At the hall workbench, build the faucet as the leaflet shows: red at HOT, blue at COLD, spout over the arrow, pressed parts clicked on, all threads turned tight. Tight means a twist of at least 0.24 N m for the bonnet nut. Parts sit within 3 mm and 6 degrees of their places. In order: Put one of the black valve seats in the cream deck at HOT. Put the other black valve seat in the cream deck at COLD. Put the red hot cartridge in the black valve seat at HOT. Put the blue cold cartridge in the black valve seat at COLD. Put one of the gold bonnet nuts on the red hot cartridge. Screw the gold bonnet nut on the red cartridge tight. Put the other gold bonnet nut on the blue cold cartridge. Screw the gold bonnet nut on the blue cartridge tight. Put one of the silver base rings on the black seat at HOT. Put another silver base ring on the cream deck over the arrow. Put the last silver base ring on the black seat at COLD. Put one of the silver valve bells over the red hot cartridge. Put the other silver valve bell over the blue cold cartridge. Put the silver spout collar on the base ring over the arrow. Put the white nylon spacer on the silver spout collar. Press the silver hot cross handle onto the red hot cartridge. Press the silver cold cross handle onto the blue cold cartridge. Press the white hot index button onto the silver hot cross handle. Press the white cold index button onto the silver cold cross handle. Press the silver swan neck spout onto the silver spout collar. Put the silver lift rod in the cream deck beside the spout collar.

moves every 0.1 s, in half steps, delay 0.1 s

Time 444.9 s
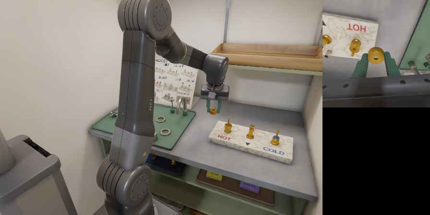C528 R558615446507597523405500530033e493511383

R601510467500512500500
R600510465499512498500
R600510465501512497500
R600510465502512499500
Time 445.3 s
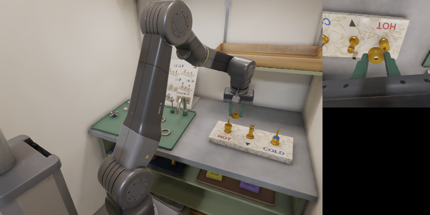C528 R581618438509597522408500539033e507516385

R600512465500512500500
R600512465499512498500
R598512466499512498500
R592512468501510497500
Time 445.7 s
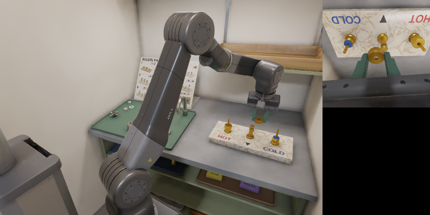C528 R603621430511597521412500547033e521524387

R571518476502508499500
R545518484500506500500
R519510492
hold
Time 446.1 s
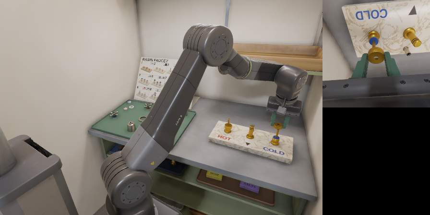C528 R617625426512597520414500551033e529530387

hold
hold
hold
R496498501
R492498503
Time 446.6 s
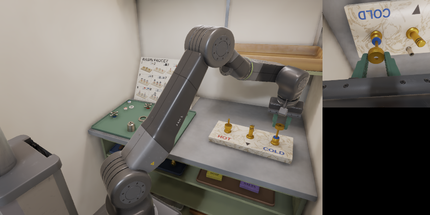C528 R617625426512597520414500551033e529529387

hold
hold
hold
R498508497502500499500
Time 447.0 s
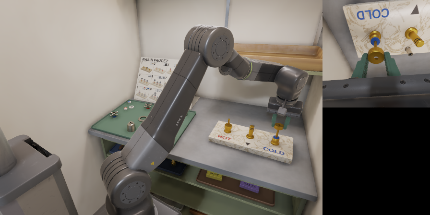C528 R616625426512597520414500551033e529529387

R496516498
R497520499502500499500
R497520499
R497524499
